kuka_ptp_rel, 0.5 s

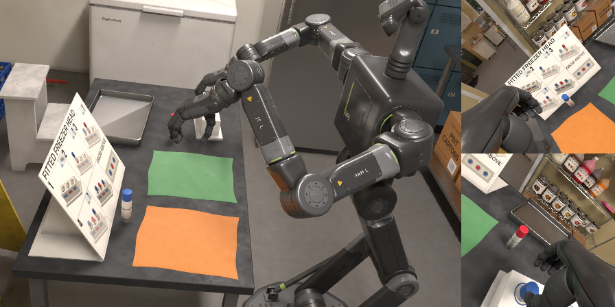R joints 86 88 -102 115 -128 44 -130, 426 -425 135, 6 0 -100, 99 -9 6, 44, tips 15 17 124, 21 76 126, 4 76 125, -12 77 122, -28 79 109. L joints 73 27 -38 95 50 -102 28, 544 150 348, 0 0 -100, -97 24 0, 43, tips 15 -18 124, 21 -76 125, 4 -76 125, -12 -77 122, -27 -79 109. Torso joints 389. Base. Camera 676 1233 1033, -18 -82 -55, -98 12 14

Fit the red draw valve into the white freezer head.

R: PTP_REL {A1 1.96, A2 -19.27, A3 -0.45, A4 -17.11, A5 5.49, A6 2.59, A7 0.08}
R: GRIP(43.8)
L: PTP_REL {A1 0.03, A2 0.06, A3 0.07, A4 0.41, A5 0.06, A6 -0.25, A7 0.22}
L: GRIP(43.9)
